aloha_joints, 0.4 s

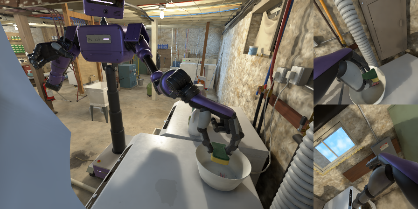R joints 34 13 -43 146 0 -96 111, 608 14 1507, 44 82 -36, 88 -48 -3, 168, tips 26 -19 216, 37 182 218, 7 183 219, -22 184 213, -49 181 180. L joints 33 36 13 71 -17 -80 69, 767 1061 1196, 23 22 -95, 7 -98 -21, 43, tips 26 -45 218, 42 -113 220, 11 -114 220, -17 -71 113, -37 -69 102. Torso joints 781. Camera 1301 957 1585, -88 -29 -38, -32 95 1
[0.577, 0.634, 0.235, 1.231, -0.302, -1.396, 1.204, 0.25, 0.026, -0.045, 0.218, 0.042, -0.113, 0.220, 0.011, -0.114, 0.220, -0.017, -0.071, 0.113, -0.037, -0.069, 0.102, 0.601, 0.222, -0.757, 2.551, -0.002, -1.680, 1.940, 1.00, 0.026, -0.019, 0.216, 0.037, 0.182, 0.218, 0.007, 0.183, 0.219, -0.022, 0.184, 0.213, -0.049, 0.181, 0.180, 0.781]

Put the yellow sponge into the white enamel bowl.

[0.568, 0.643, 0.235, 1.231, -0.307, -1.390, 1.214, 0.16, 0.027, -0.050, 0.218, 0.041, -0.111, 0.220, 0.011, -0.111, 0.218, -0.017, -0.071, 0.113, -0.037, -0.069, 0.103, 0.602, 0.220, -0.759, 2.550, -0.005, -1.683, 1.940, 1.00, 0.026, -0.018, 0.216, 0.037, 0.182, 0.218, 0.007, 0.183, 0.219, -0.022, 0.184, 0.213, -0.049, 0.181, 0.180, 0.781]
